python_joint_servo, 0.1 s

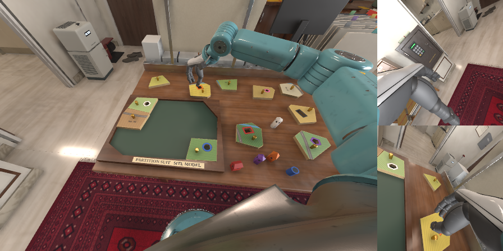R joints 96 49 -78 92 67 -62 28, 655 -238 84, -1 0 -100, 95 30 -1, 23, tips 15 28 124, 24 66 126, 7 66 125. L joints 119 145 -35 119 104 -113 13, 94 539 309, 0 0 -100, -78 -63 0, 96, tips 15 12 123, 21 -106 124, 4 -106 125. Torso joints 155. Base. Head -22 54. Camera 206 -27 435, 54 -22 -81, -37 -93 0
right.servo_j([1.679, 0.852, -1.357, 1.603, 1.177, -1.079, 0.489])
right.gripper.move(0.023)
right.move_thumb(0.015, 0.028, 0.124)
right.move_index(0.024, 0.066, 0.126)
right.move_middle(0.007, 0.066, 0.125)
left.servo_j([2.082, 2.534, -0.612, 2.075, 1.823, -1.975, 0.227])
left.gripper.move(0.096)
left.move_thumb(0.015, 0.012, 0.123)
left.move_index(0.021, -0.106, 0.124)
left.move_middle(0.004, -0.106, 0.125)
torso.move(0.155)
base.move(0.000, 0.000, 0.000)
head.move(-0.383, 0.951)

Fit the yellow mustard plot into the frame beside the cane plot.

right.servo_j([1.642, 0.927, -1.361, 1.614, 1.136, -1.044, 0.530])
right.move_thumb(0.015, 0.027, 0.124)
left.servo_j([2.083, 2.534, -0.614, 2.077, 1.822, -1.974, 0.227])
